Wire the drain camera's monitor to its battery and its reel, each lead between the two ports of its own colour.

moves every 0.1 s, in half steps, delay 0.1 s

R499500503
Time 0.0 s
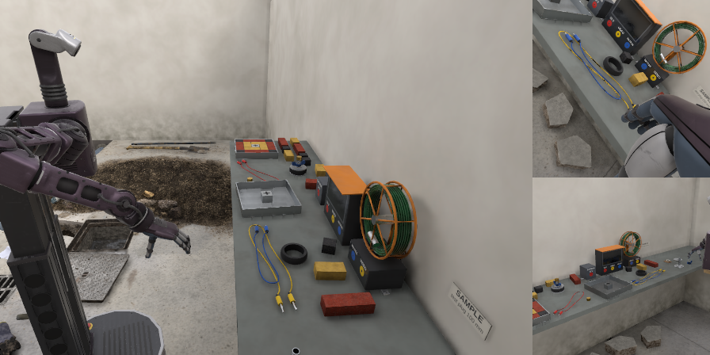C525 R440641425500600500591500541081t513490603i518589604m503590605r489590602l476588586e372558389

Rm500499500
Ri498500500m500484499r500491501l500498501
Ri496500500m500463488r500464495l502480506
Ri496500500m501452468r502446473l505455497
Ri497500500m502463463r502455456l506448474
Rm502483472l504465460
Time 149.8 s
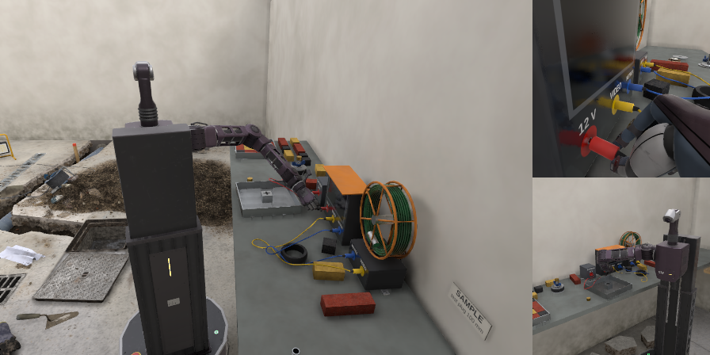C525 R568682559565576497511486402000t506531604i513548607m505537556r492534551l482533546e487618612

R497502502t507502499i501495497m500500504r500500502l500500501
R489502498t506493501i500507499m500500505l500498503
R482498495t505492501i499508499m499500505
R485496495t504493500i499509499m500500502r500500502l500499502
R492496498t502496500i500505500m500500502l500500501
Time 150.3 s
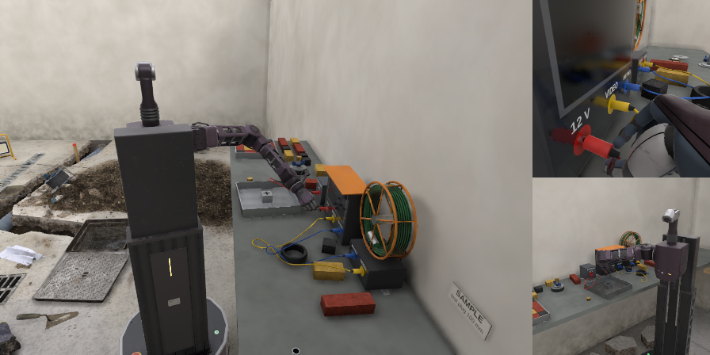C525 R565682558565576497512486402010t513523605i513554605m505537561r492533553l482532549e485618614

Rt500499500i500501500r500500502
Rl500501501
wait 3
R498502501
hold
R498502501
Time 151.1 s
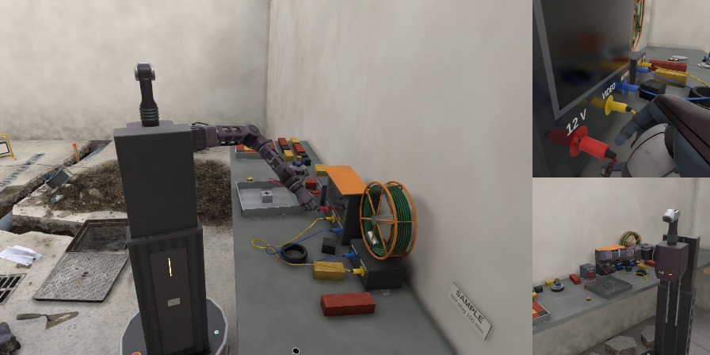C525 R565682558565576497512486402011t513522605i513556605m505537562r492533555l482533550e485618614

hold
hold
R501500504t500505500i500496500
R501502509
Rt500505500i500495500
Rt500505500i501495500
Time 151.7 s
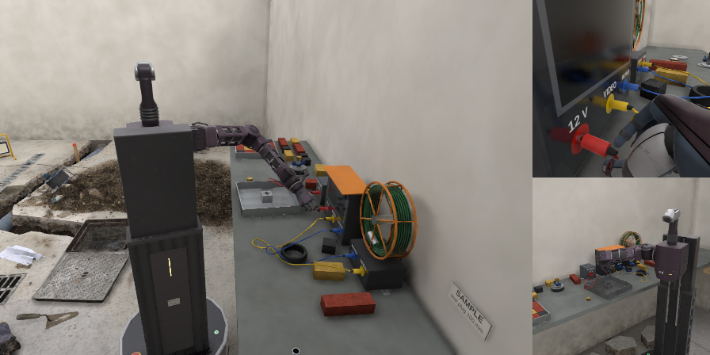C525 R565682559565576497512486402005t513527605i513552605m505537562r492533555l482533550e485619614

Rt500505500i501495500
R500500500t500505500i501495500
R504498499t500505500i500495500
R509498499t500506500i499500500
R511498502t500504499i500499499
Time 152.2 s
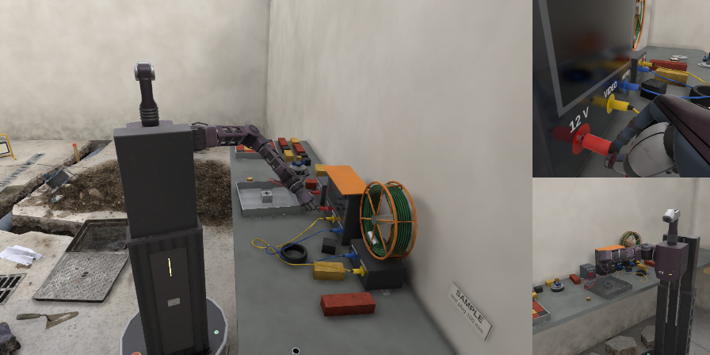C525 R566682558565576497512486402000t512531605i513548606m505537562r492533555l482533550e485618613

R514500507t502511496i502488496m500500499
R518502510t503518492i504478492m500500497r499500498l500500498
R519504511t504523489i505472488l501500498
R523504514m500500497r500500497
R526506514m500500497l501501498
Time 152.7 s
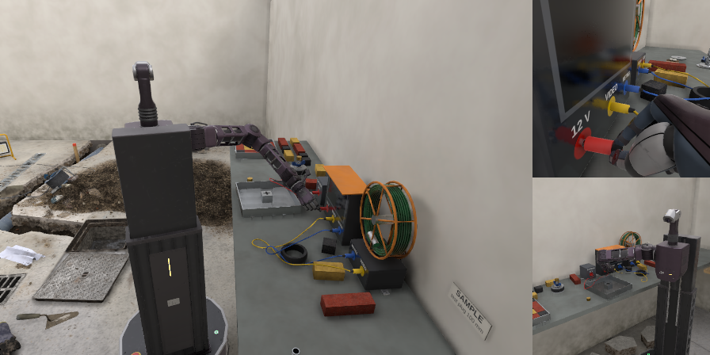C525 R566682558565576496511486402000t510537603i513549607m505537559r491533553l482533548e487618612

Rt505519491r500500498
R524506515m500500497r500500498l500500498
hold
Rm500500498r500500498l500500498
Rm500500498r500500498
R525508520
R527512523m500500498r500501498l500501498
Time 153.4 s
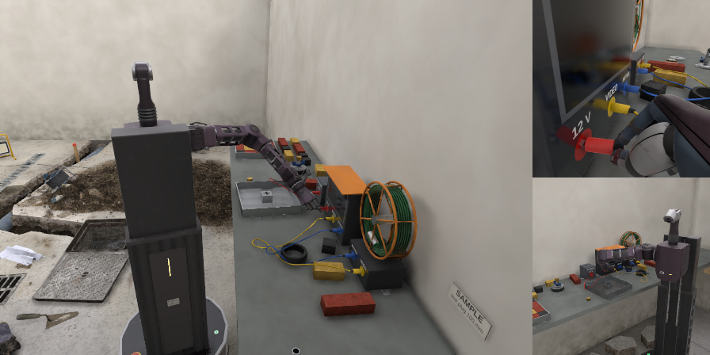C525 R567682558565576495510486402000t510538603i513550607m505537554r492533549l482534544e487618611

R528514525
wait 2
Rm500501499r499501499
hold
R518502512t505515493i505473488
R509502506t505513494i505475489r500501500
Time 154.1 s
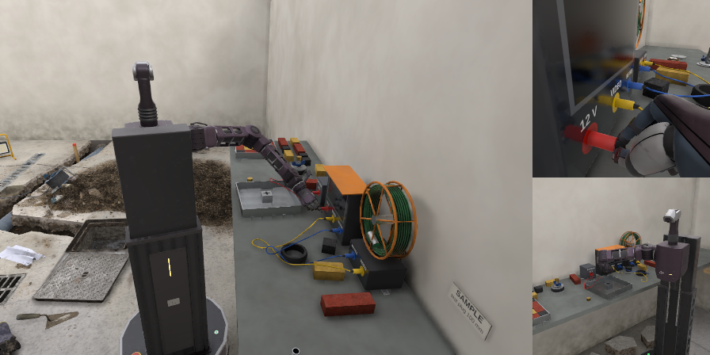C525 R568683559565576496510486402000t510540602i513550607m505538553r491535547l482535543e487619611

R502500499t505512495i505476490
R497500495t504511496i504478491
R494498494t503511496i504480492
Ri503482493
R497498499t501512495
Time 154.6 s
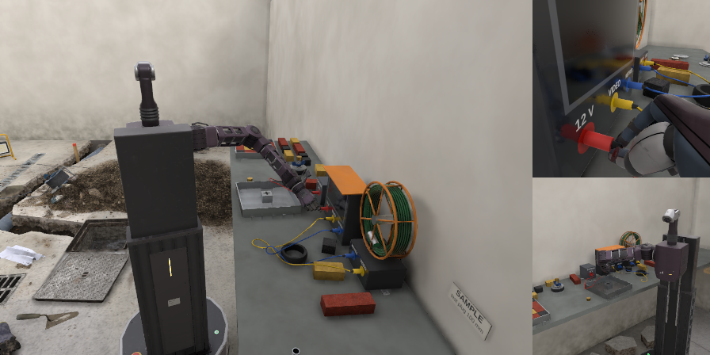C525 R567683558565576497512486402000t513537604i514545606m505538553r492536547l482535543e486619612

Rt501512495i503485493
hold
Rt500511495i501485493
Rt501508497i502489496m500499501
Rt500495500i500502499m500499504r500499502l501499503
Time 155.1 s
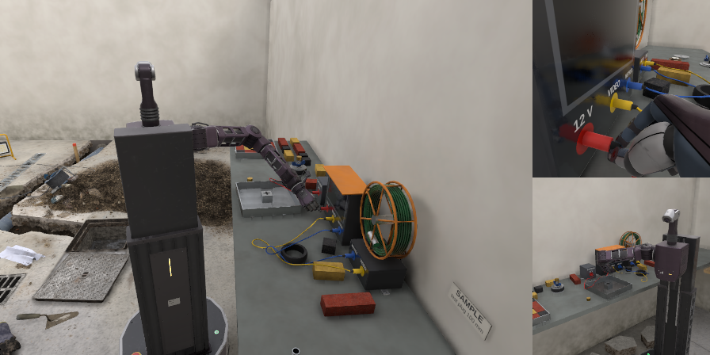C525 R567683558565576497512486402000t514537603i516544605m505538553r492536547l482535543e486619612

Rt499480501i498516500m500498507r500499506l501498506
Rt499475501i498522500m500500505r500498507
Rt499475500i498524500m500500503
Rt499488500i498512500m500500504l500500502
Ri499503500r500500502
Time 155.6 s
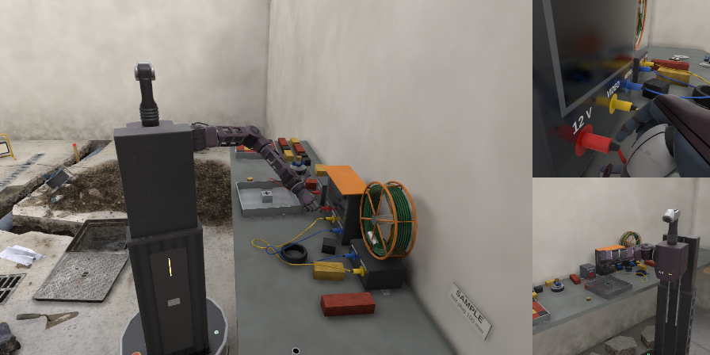C525 R567683558565576497512486402027t513512604i513567605m505537559r492533554l482533549e486619612

Rt500501500i500499500l500500501
hold
Rt500501500
hold
R497500502
R496500501
R493500500
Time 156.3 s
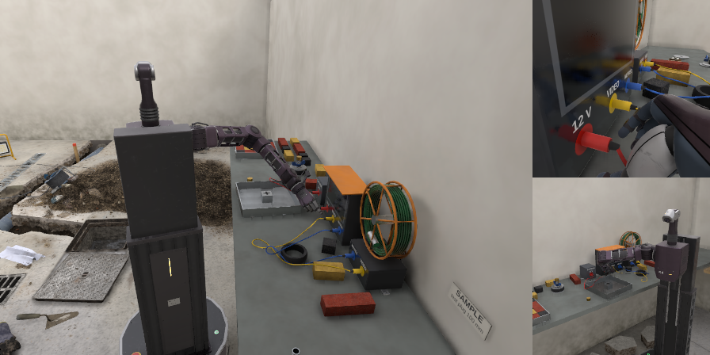C525 R566683558565576497512486402028t513511604i512567605m505536562r492534556l482533550e486619613

R483486499
R470464498
R453440497
R436420494
R424410492
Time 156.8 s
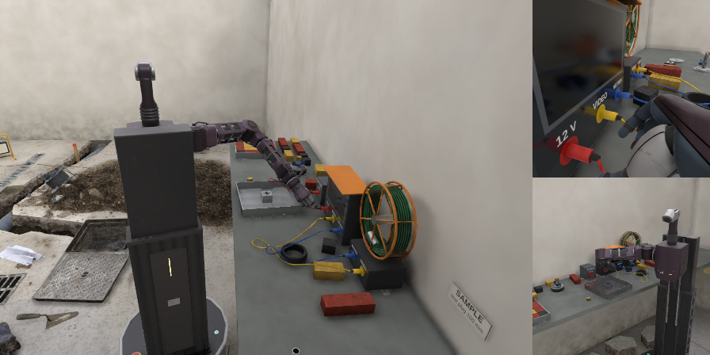C525 R557672557565576498512486402028t513511604i512567605m505536562r492534556l482533550e481610619

R417406490
R418410491
R424418492
R435432492
R449446495
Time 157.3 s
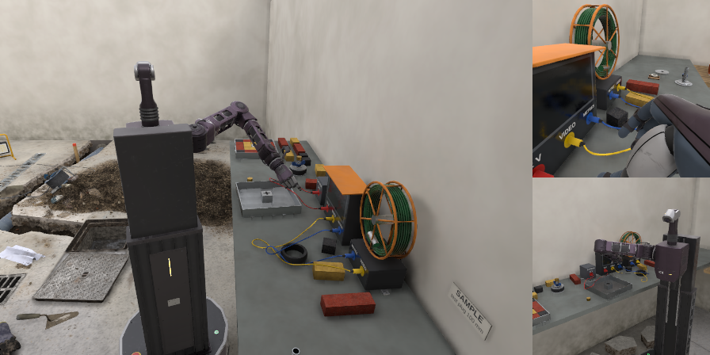C525 R538650554565576498512486402028t513511604i512567605m505536562r492534556l482533550e468592625

R465464497
R484484501
hold
hold
hold
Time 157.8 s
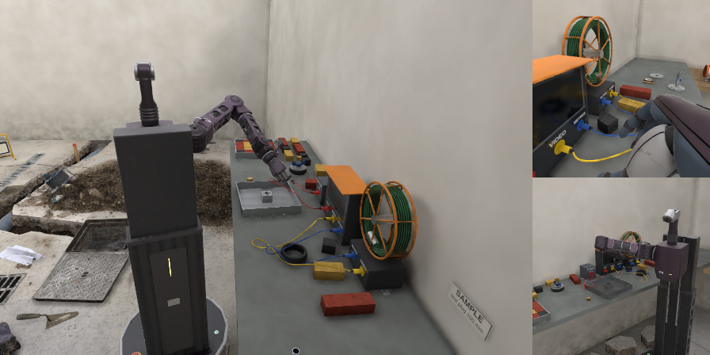C525 R533645554565576498512486402028t513511604i512567605m505536562r492534556l482533550e465588626

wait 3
R501500502
hold
R499500503
hold
hold
Rt500494500i500506500
Rt500482500i500517500
Rt500479499i500520499
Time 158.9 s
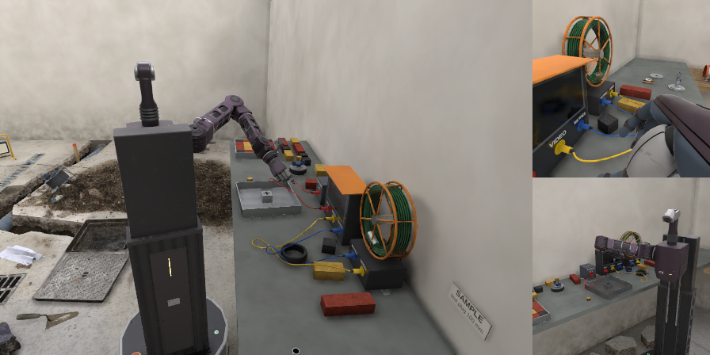C525 R533645554565576497512486402037t513506605i512574606m505536562r492534556l482533550e465588626

Ri500515498
hold
hold
hold
hold
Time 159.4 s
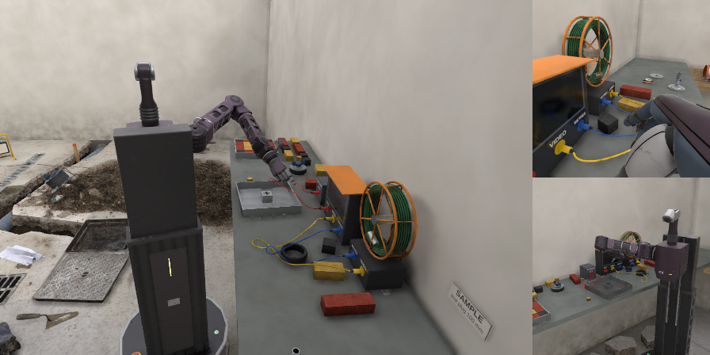C525 R533645554565576497512486402059t513490603i512587605m505536562r492534556l482533550e465588626

hold
hold
hold
hold
hold
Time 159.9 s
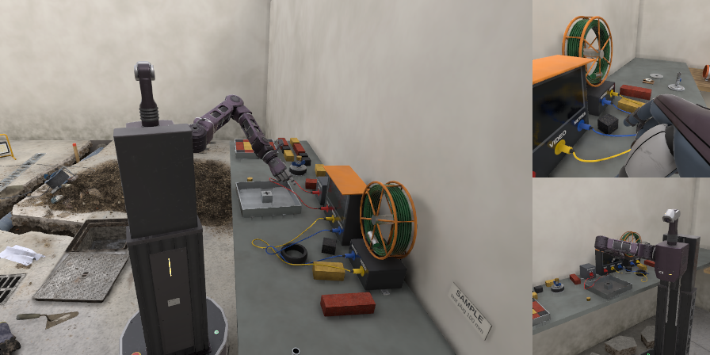C525 R533645554565576497512486402059t513490603i512587605m505536562r492534556l482533550e465588626

done
